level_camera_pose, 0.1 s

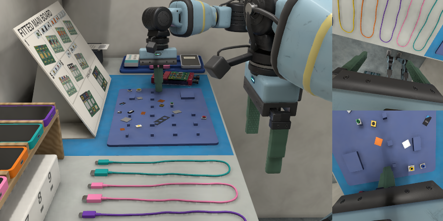R -23 406 1071, 2 99 -16, -100 1 -4, 0. L 149 284 502, 0 100 0, -4 0 100, 110. Base. Camera 426, 0 41 91, 100 0 0
R494602518502599484400501496000 L537571376500600500496500600110 B500500500

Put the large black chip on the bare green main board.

hold
